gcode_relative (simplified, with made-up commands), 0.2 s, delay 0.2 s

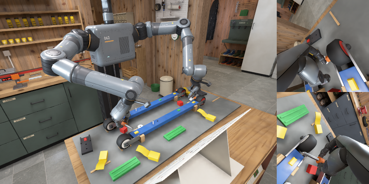R 464 -201 111, -35 24 -91, -4 -97 -24, 4, tips 15 33 123, 25 60 125, 6 45 64, -14 43 56. L 464 346 62, -26 -33 -91, 26 -93 27, 18, tips 17 -22 124, 26 -70 125, 6 -44 75, -13 -41 66. Base. Camera 1001 -460 576, -74 50 -45, 59 81 -6

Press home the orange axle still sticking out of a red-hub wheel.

T1 G91 G1 X-12.0 Y-6.3 Z-18.9 A1.8 B-0.4 C-3.2 S0.0
T2 G91 G1 X-0.3 Y0.7 Z0.6 A0.0 B0.0 C0.0 S18.0
M100 (base) -0.2 0.0 0.0
